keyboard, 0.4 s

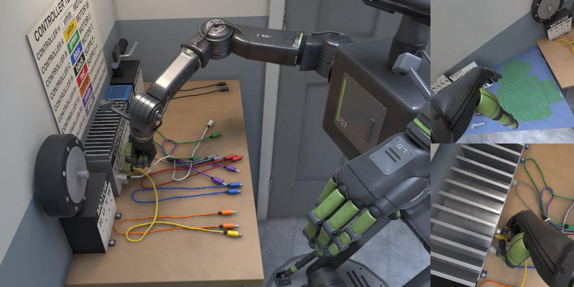R -259 730 784, -37 79 -49, 5 54 84, 1, tips 16 35 106, 19 57 107, 7 45 63, -10 43 56, -22 42 51. L 169 402 334, 0 100 0, 96 0 26, 96, tips 15 12 123, 21 -106 124, 4 -106 125, -13 -107 122, -28 -104 102. Base. Camera 1634, -1 63 78, 100 2 0

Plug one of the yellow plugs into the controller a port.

R> a6 r1 s1 e2 l2 x1 L> d1
